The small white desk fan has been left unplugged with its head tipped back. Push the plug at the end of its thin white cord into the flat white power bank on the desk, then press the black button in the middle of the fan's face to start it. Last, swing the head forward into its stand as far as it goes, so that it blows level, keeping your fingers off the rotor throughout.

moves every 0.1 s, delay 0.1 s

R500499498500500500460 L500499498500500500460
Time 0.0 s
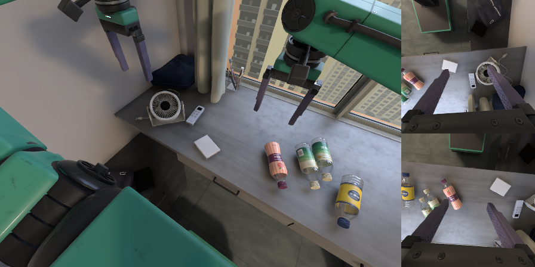C551 R547578325500600500416500554080e576529257 L457564350500600500416500555080e416517289

R497500501501501501460 L498500501500501500460
R493501505503502503460 L494503507501503501460
R485504513506504506460 L487506515502507501460
R477506521509506509460 L481510524503511501500
R470507528511507511462 L475514533504514502500
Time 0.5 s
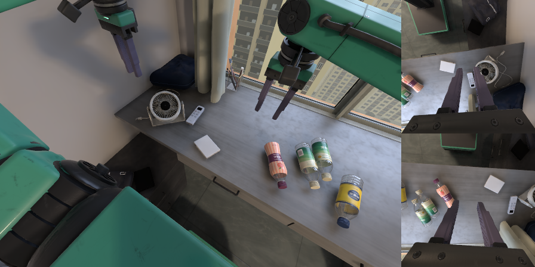C551 R543579329495600504418494557038e575531258 L453565354499600501419499559022e416519290

R464508533514509513500 L470516540504516503500
R461509536515510515500e495512507 L468517544505517503500
R461508537516510516500e494513508 L467517544505518503500
R462509536516510516500e494517508 L467517543506518504500
R463510535516510516500e494518507 L468517543506518504500
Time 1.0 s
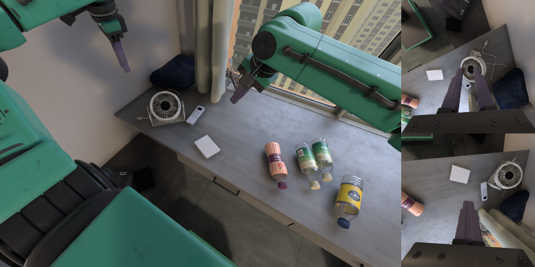C551 R522584349473590533436458564000e572537261 L436575378497600508443492582022e419525299

R467512531515509514500 L470520542506518503500
R473513527514508513500 L472525540506518503500
R479513519511506510500 L475528534506516503500
R487510511508504507500 L481527527506514503500
R493505504505502504500 L487523518505511502500
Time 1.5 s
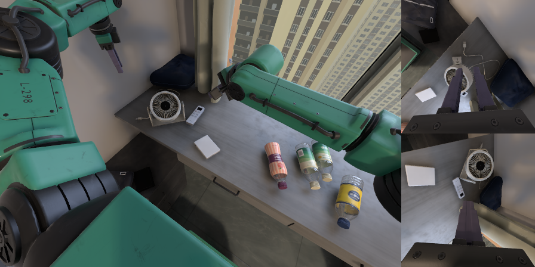C551 R508592363461573556457432560000e569546264 L421589398496598517472483594022e431531312

R498501499502501502500 L493516510504508502500
L497509504503505501500
L500503500
hold
hold
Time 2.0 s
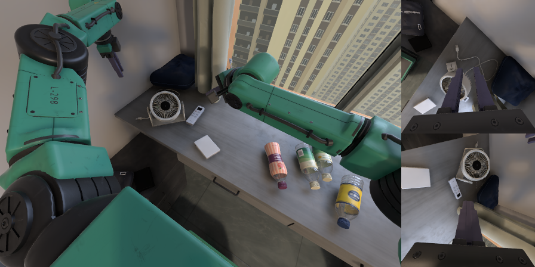C551 R506593364460571558460429558000e569548265 L417596403496598521482478596022e437538317

hold
hold
hold
R501498497
R501498496
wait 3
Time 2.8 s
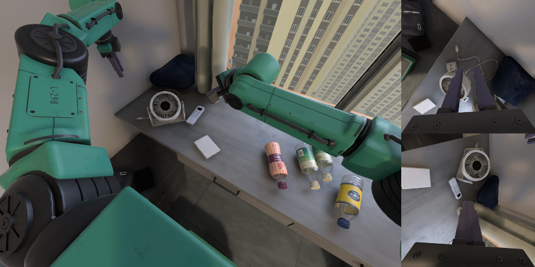C551 R506592364460571558460429558000e569548264 L417596403496598522482478596022e437538317

R500501498 L501501497
R500505498e497504501 L501504497e507509503
R500510498e498510501 L501509497e506515503
R501514499e498516501 L500514497e503519502
R501518499e498520501 L500518497e501520501
R500523498e498523501 L501522496e500522500
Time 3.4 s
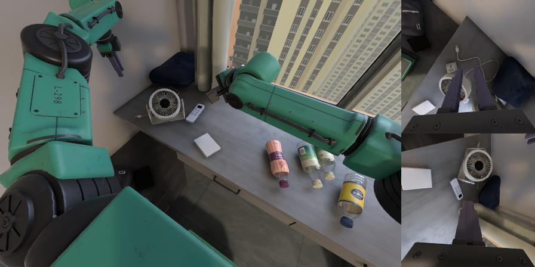C551 R507592364460571558460429558000e569547265 L417596404496598521482478596022e438538318

R500526498e498525501 L501526496e499524500
R500524498e498525501 L501525496e500525501
R500523498e498525501 L500522497e501525501
R500521497e499523501 L501520497e502524501
R500522497e499524501 L501521496e502524501
